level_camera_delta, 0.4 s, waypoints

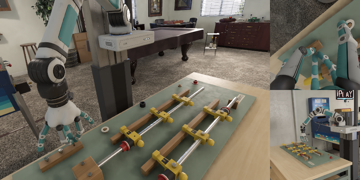R -246 381 378, 0 100 0, 67 0 -74, 9, tips 0 -11 147, 93 -30 144, 8 11 146, -7 10 147, -93 -30 144. Base. Camera 452, -3 47 88, 100 6 0

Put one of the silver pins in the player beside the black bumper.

R533467501500500500491t500508495i499500501m496494497r504495497l503501501 B500500500
